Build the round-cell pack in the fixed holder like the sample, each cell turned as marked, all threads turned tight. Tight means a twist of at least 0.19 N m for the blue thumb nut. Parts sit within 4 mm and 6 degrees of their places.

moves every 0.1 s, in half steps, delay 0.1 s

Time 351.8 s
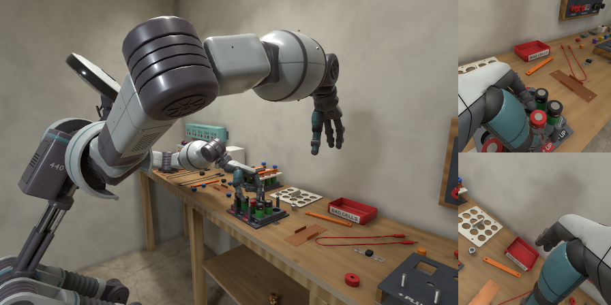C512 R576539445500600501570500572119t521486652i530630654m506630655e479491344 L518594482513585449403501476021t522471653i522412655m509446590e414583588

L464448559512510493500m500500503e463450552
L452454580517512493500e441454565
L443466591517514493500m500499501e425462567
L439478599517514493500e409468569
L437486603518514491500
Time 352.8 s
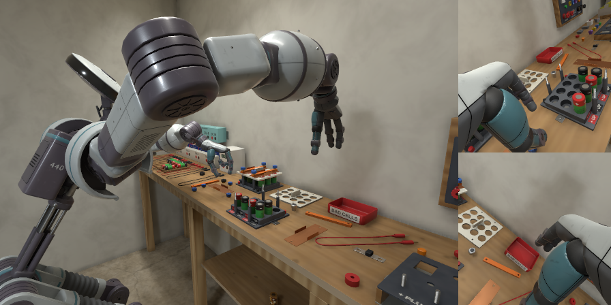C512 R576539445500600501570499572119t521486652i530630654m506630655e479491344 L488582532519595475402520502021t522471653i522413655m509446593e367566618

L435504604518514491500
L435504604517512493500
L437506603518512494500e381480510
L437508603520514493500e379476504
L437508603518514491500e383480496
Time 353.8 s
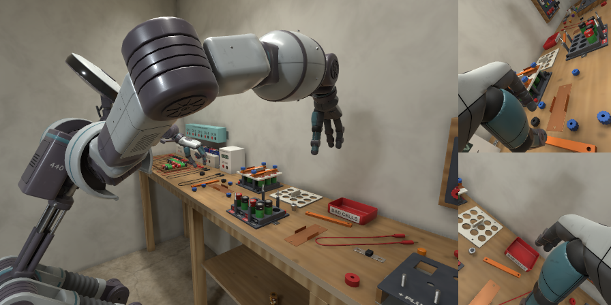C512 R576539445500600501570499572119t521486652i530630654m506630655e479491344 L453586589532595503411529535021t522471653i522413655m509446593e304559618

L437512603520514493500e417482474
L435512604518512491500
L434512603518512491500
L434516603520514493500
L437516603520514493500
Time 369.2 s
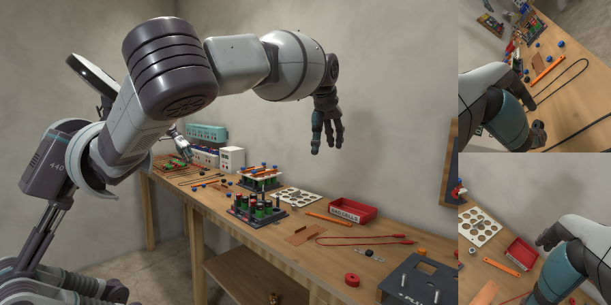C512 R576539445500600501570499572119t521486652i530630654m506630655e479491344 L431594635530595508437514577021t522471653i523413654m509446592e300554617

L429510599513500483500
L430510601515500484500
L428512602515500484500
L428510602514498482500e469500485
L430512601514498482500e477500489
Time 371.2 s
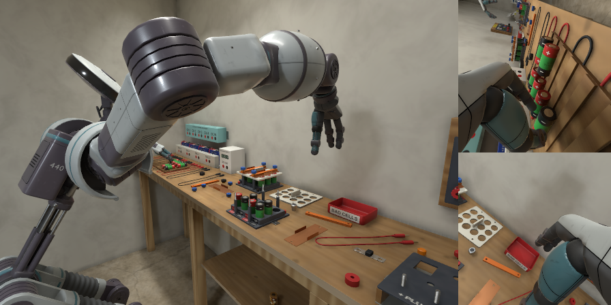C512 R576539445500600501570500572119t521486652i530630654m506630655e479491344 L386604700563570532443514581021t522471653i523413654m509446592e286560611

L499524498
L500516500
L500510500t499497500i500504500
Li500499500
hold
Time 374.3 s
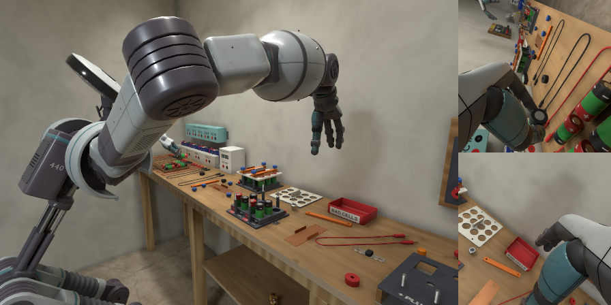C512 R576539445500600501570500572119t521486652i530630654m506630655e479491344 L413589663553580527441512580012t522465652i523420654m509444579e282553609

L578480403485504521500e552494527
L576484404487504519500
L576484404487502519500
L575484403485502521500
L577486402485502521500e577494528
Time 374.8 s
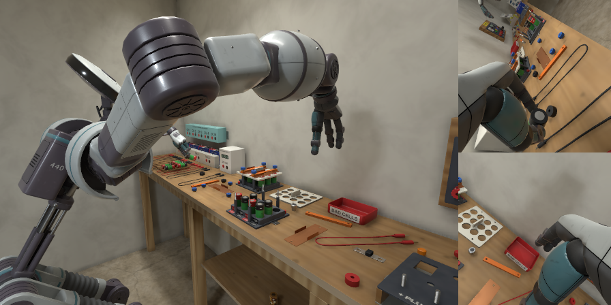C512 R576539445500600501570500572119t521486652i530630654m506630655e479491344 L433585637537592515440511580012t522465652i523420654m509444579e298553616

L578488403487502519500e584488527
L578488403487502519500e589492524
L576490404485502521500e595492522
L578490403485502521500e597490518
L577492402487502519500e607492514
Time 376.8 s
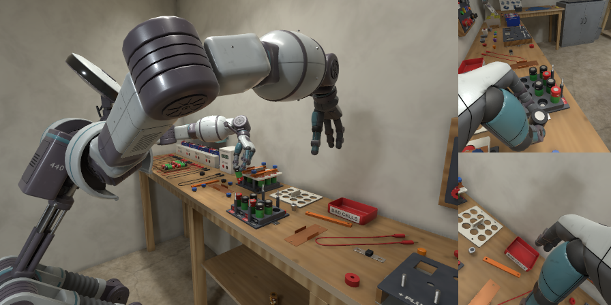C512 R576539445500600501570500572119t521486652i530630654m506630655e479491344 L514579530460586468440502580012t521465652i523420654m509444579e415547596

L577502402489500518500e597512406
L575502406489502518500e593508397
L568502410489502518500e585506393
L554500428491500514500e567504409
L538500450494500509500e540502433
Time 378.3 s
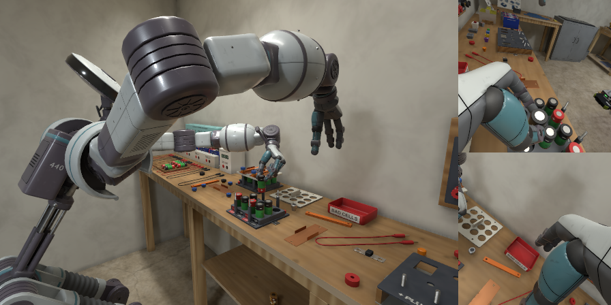C512 R576539445500600501570500572119t521486652i530630654m506630655e479491344 L534584502444572459440498580012t522464653i523420654m509444579e442552564

L500560497502500503500e500524493
L500556497e499522496
L500546500e502518496
L500534500
L500520500
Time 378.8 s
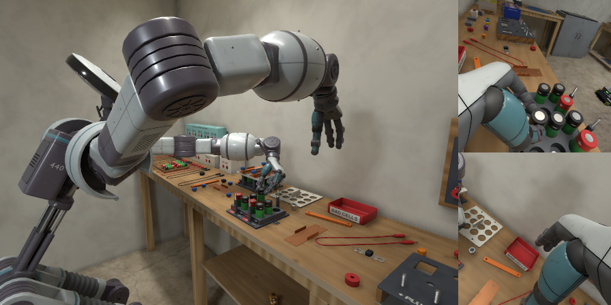C512 R576539445500600501570500572119t521486652i530630654m506630655e479491344 L534598502443572460440497580012t522464653i523419654m509444579e442558562

L500514500
hold
hold
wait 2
L499500498t503483495i503517495
Lt501494499i501506499
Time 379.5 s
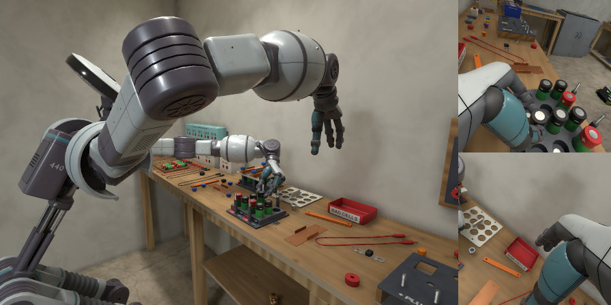C512 R576539445500600501570500572119t521486652i530630654m506630655e479491344 L534600502443572460440497580012t522464653i523419654m509444579e442559562

Lt500501500i500499500
hold
Lt500501500i500499500
hold
Lt500502500i499498500
Lt500504500i499496500
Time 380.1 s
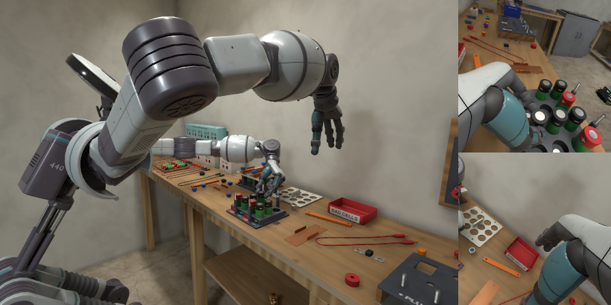C512 R576539445500600501570500572119t521486652i530630654m506630655e479491344 L534600502443572460440497580016t522467653i523417655m509444579e442559562

hold
Li500498500m500501503
L500498500m500501508
L500490500t500501500i500499500m500502509
L498482504m500501509
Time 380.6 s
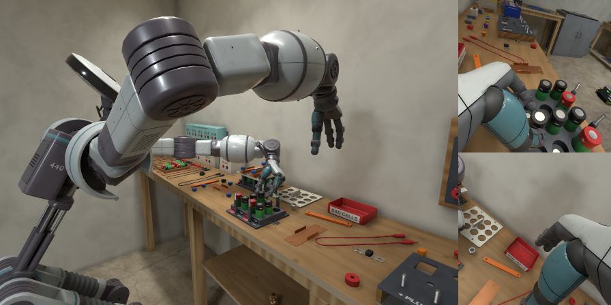C512 R576539445500600501570500572119t521486652i530630654m506630655e479491344 L534599501443572460440497580020t521471653i522413655m509446584e442559562

L488470514502500496500m500500506
L472464530504500492500m500500503
L450464554506498488500m500499502e446476589
L430470574508498484500i500501500e420476611
L416480589511498482500e400482618
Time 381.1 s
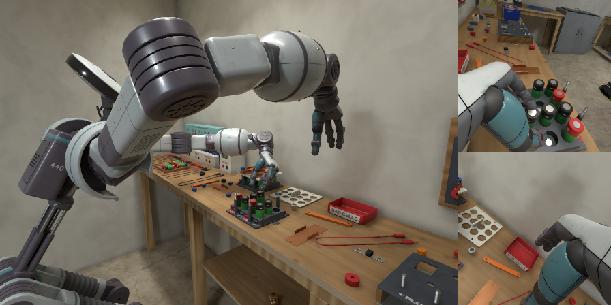C512 R576539445500600501570499572119t521486652i530630654m506630655e479491344 L527591510448577463439498580022t521471653i522411655m509446592e435555574

L411486592512498479500e396484611
L411490595512500479500e388484602
L411492595512500479500e383488591
L410494593512500479500e379488581
L410496593512500479500e379490571
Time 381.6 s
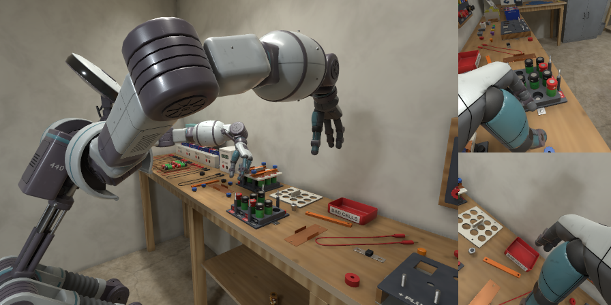C512 R576539445500600501570499572119t521486652i530630654m506630655e479491344 L501589537468591474438501579022t521471653i522413655m509446592e399549607

L410496593513498481500e374496562
L410496593513498481500e373496553
L411498592513500481500e371496545
L411500592513500481500e373496536
L411500592513500481500e371504527
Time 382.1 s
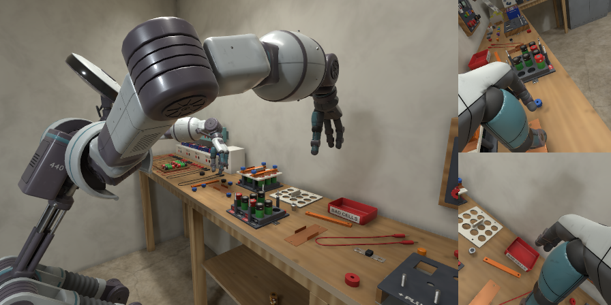C512 R576539445500600501570499572119t521486652i530630654m506630655e479491344 L478588563487598485438504578022t521471653i522413655m509446592e365548621

L410500593513500481500e368504520
L410500593512500479500e367506511
L411502592512500479500e371506503
L411504592513500481500e370504496
L410504591513498481500e372504487
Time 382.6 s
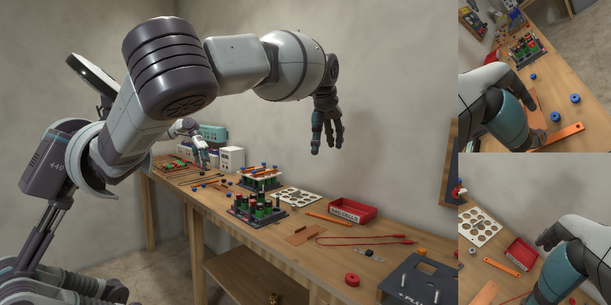C512 R576539445500600501570499572119t521486652i530630654m506630655e479491344 L454589588508600497439507579022t521471653i522413655m509446592e328550623

L410504591513498481500e371504480
L411504592513500481500e377500474
L411508592513500481500e385502468
L411506592513498481500e391500463
L410510591513498481500e395498458
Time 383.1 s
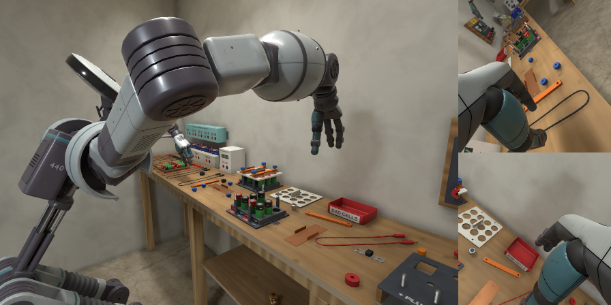C512 R576539445500600501570499572119t521486652i530630654m506630655e479491344 L431590613527596509439509579022t521471653i522413655m509446592e295550616

L411510592512500479500e400494454
L411512592512500479500
L411514592515498479500
L411514592515498479500
L411516592515498479500
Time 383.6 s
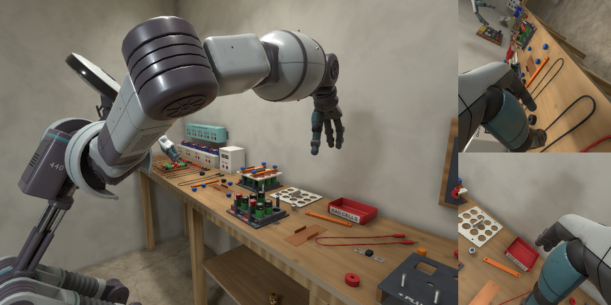C512 R576539445500600501570499572119t521486652i530630654m506630655e479491344 L407592639545587521441512580022t521471653i522413655m509446592e271548603

L413522591513498481500
L415526590513498481500
L420532584513500481500
L428536575513500481500
L447532556509498486500
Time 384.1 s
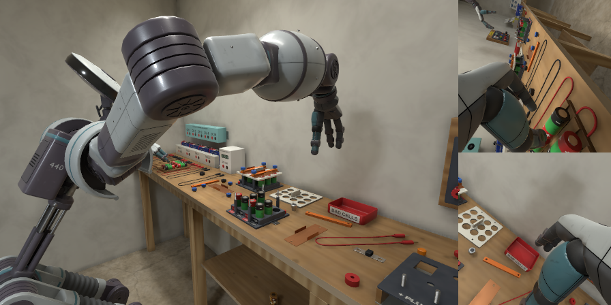C512 R576539445500600501570499572119t521486652i530630654m506630655e479491344 L386599662561574530443514581022t521471653i522413655m509446592e261546595

L467526536506498491500
L485514516505500496500
hold
hold
hold
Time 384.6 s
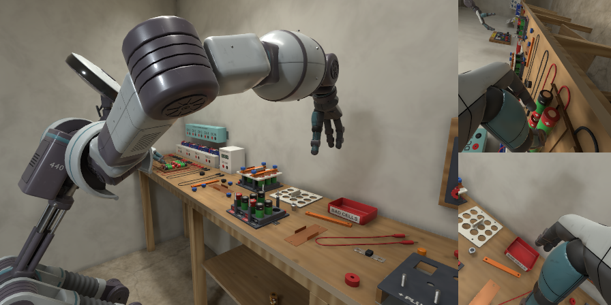C512 R576539445500600501570500572119t521486652i530630654m506630655e479491344 L381602667564570533443514581022t521471653i522413655m509446592e260546595

L500506500
L498516501
L498526501497500500500
L497530500
L499526498
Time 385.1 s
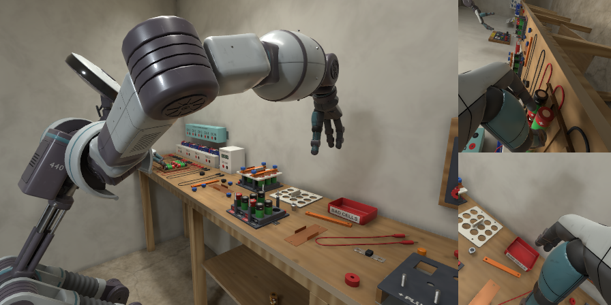C512 R576539445500600501570500572119t521486652i530630654m506630655e479491344 L381607667564570532443515581022t521471653i522413655m509446592e260546595

L500516500t500499500i500501500
L500508500t500496500i500505500
Li500499500
Lt500496500i500499500
Lt501497499i501504499
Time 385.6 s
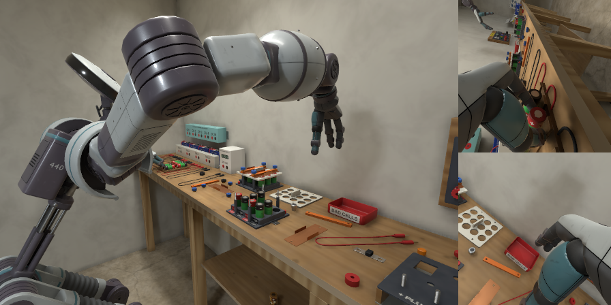C512 R576539445500600501570500572119t521486652i530630654m506630655e479491344 L381609667564570532443515581020t521470653i522413655m509445592e261547595

Lt501490498i502512498m500500498
L502502499t502482495i503521495m500501496
Lt503476493i504525493
Lt503475493i504523493m500500496
Lt502474493m500500496
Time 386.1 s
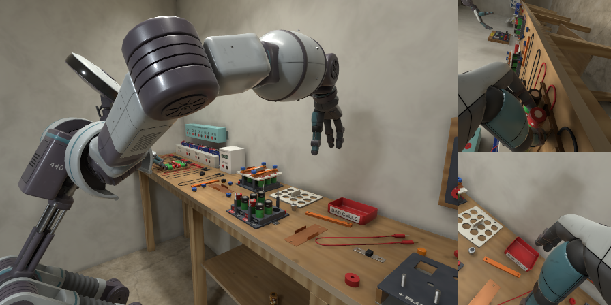C512 R576539445500600501570500572119t521486652i530630654m506630655e479491344 L381609667563570532443515581018t522470653i523416654m509446588e261547595

Lm500500496
Lm500500496
Lt502473492m500500496
Lm500500496
Lm500500497
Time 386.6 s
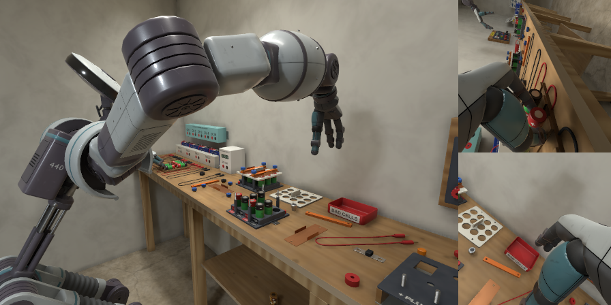C512 R576539445500600501570500572119t521486652i530630654m506630655e479491344 L381609667563570532443515581018t522470653i523417654m509446582e261547595

Lm500499498
Lm500499498
Lm500498499
Lm500499499
hold
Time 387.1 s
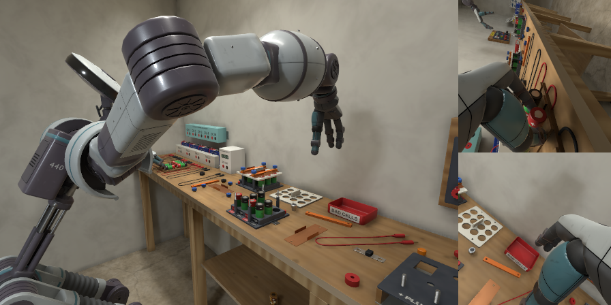C512 R576539445500600501570500572119t521486652i530630654m506630655e479491344 L381609667563570532443515581018t522470653i523417654m509444579e261547595

L502494499
L505482494498498501500
L516460481491494502500t501473492i503521494
L531440468487490502500t501479494i502520495
L551432448481486504500
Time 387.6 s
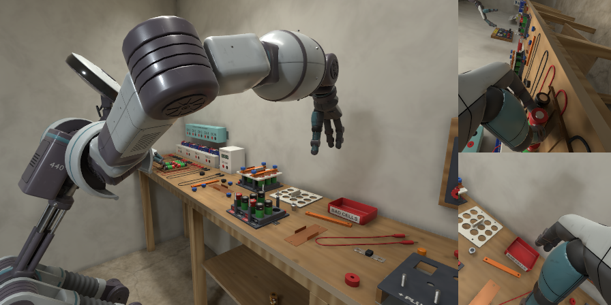C512 R576539445500600501570500572119t521486652i530630654m506630655e479491344 L384601663561573531439518577012t521464652i523419654m509444579e259545594

L565438430475482503500t502479494i503521494
L577450419472480503500
L582460413471480504500
L585468410471480504500
L585472410472480503500
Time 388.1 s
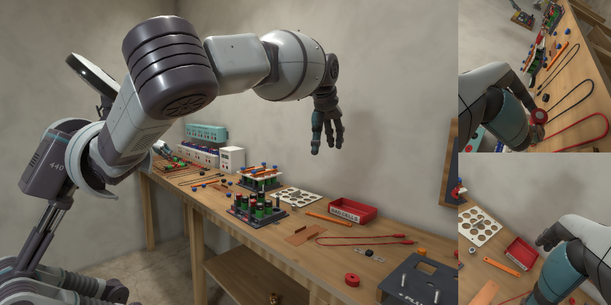C512 R576539445500600501570500572119t521486652i530630654m506630655e479491344 L402590644553582523426531560012t521464652i523419654m509444579e260545595

L584478409472480503500e527508523
L584480409472480503500e533506528
L587480409471480504500
L591482404471478504500
L589484408472478503500
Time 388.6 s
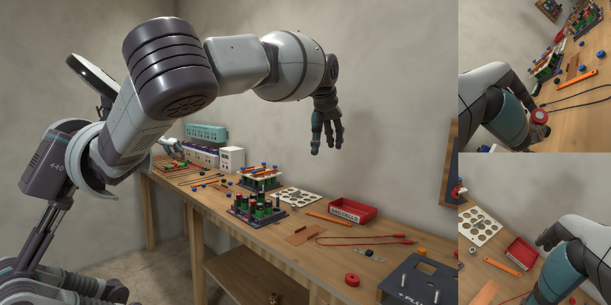C512 R576539445500600501570500572119t521486652i530630654m506630655e479491344 L427585616545589509414540532012t521464652i523419654m509444579e271548603

L582488413472480503500
L582488413472480503500e574508540
L582490413474480505500e582506541
L584492411474480505500e590514541
L585494410471480504500e598520540
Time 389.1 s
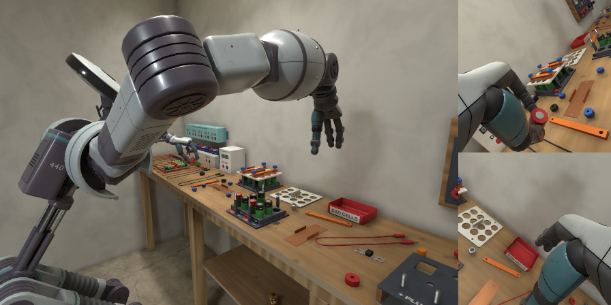C512 R576539445500600501570500572119t521486652i530630654m506630655e479490344 L447582595541591496409541508012t521464652i523419654m509444579e287550612

L585492410471478504500e610528536
L584494409472478503500e618534530
L584494409472478503500e627532524
L584494409472478506500t504479494e635536518
L587496409472478506500e639540510
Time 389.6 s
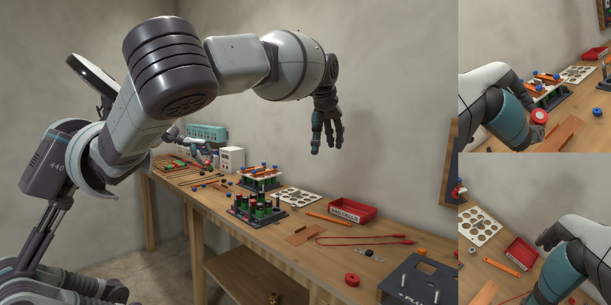C512 R576539445500600501570500572119t521486652i530630654m506630655e479491344 L470580570540590480409536480012t521464652i523419654m509444579e317558621

L587498409472478503500e640540499
L584498409472478503500e639540490
L584498409472478506500e642542480
L584498409472480506500e642538470
L584498409474480505500e638534461
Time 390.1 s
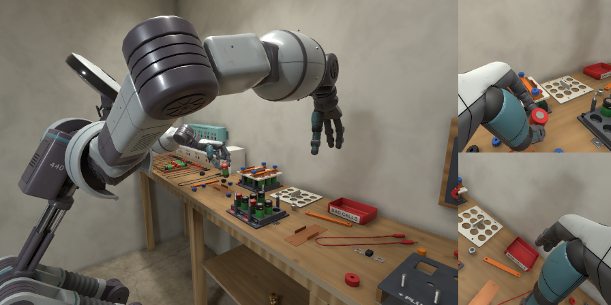C512 R576539445500600501570500572119t521486652i530630654m506630655e479490344 L493579544541584464414522454012t521464652i523419654m509444579e355568620

L584500409474478505500e636534452
L583500407474478505500e632534443
L580502409474480505500e620532437
L576500417475480503500e609526435
L559502435481484504500e583522444
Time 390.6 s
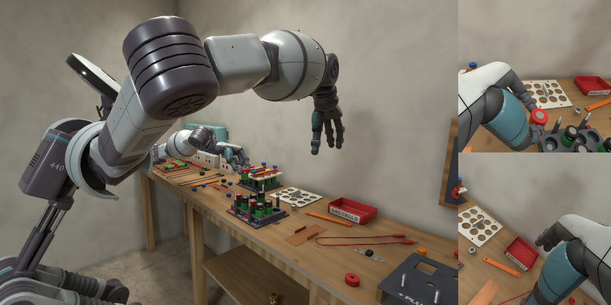C512 R576539445500600501570500572119t521486652i530630654m506630655e479491344 L518579517546574451425502434012t521464652i523419654m509444579e396578603

L539502454487490502500e555516460
L519500479493494500500e526506478
hold
L500498500
hold
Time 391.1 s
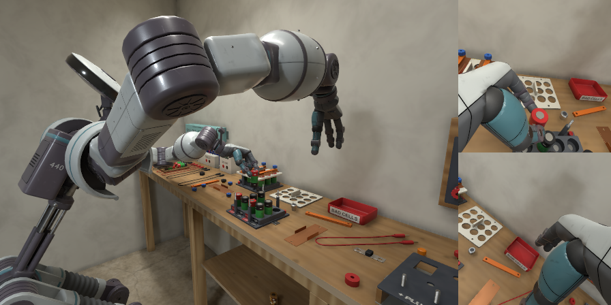C512 R576539445500600501570500572119t521486652i530630654m506630655e479491344 L524579511547572449429497430012t521464652i523419654m509444579e404580597

L500500500
L500508500502500499500
L497518500502500496500
L496536498
L497552500501500494500e482536499
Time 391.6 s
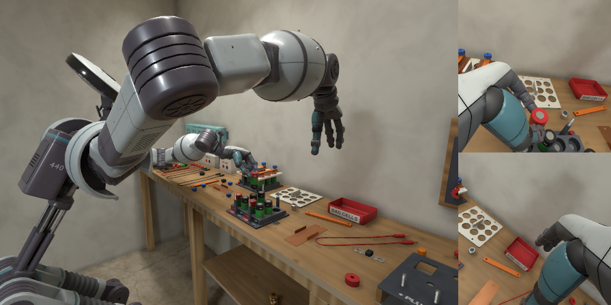C512 R576539445500600501570500572119t521486652i530630654m506630655e479491344 L523582511548571449429499430012t521464652i523419654m509444579e403581597

L500562500e479538498
L500562500e480534497
L500550500502500499500e484530495
L499540498e488526494
L499526498e493516498
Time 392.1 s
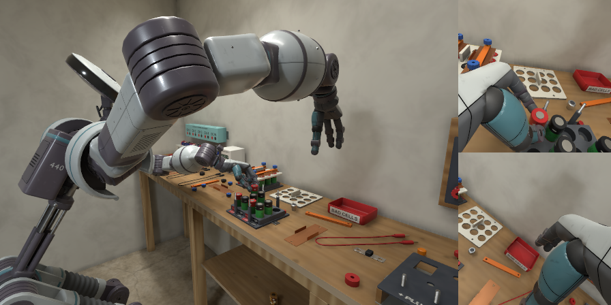C512 R576539445500600501570500572119t521486652i530630654m506630655e479491344 L523597511550571450428501430012t521464652i523419654m509444579e398592596

L500516500
hold
hold
hold
Le498512494
Le493544478
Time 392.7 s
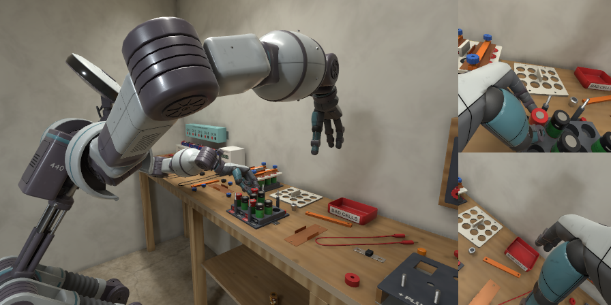C512 R576539445500600501570500572119t521486652i530630654m506630655e479491344 L523599511550571450429501430012t521464652i523419654m509444579e397594595

Le493568463
Le493578453
Le494578448
Le496574444
Le495572439
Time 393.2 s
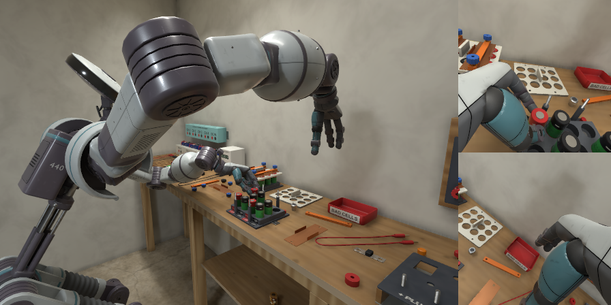C512 R576539445500600501570500572119t521486652i530630654m506630655e479491344 L523600511550571450428501430012t521464652i523419654m509444579e396609586

L500500497499500498500e497568435
Le498566432
L500500500e500562426
L500498500e502558422
Le503552419
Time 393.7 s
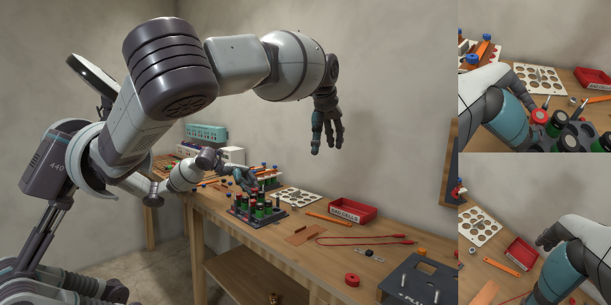C512 R576539445500600501570500572119t521486652i530630654m506630655e479491344 L523600511550570449428501430012t521464652i523419654m509444579e395627568

Le503548416
Le505544415
Le505540412
Le507534408
Le509530407
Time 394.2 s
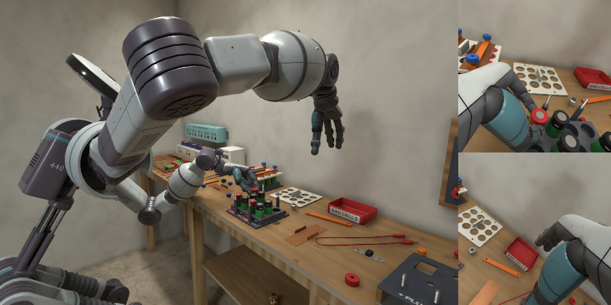C512 R576539445500600501570500572119t521486652i530630654m506630655e479491344 L523600511550570450428501430012t521464652i523419654m509444579e396640546

Le509524411
Le505512442
L500498500
hold
hold
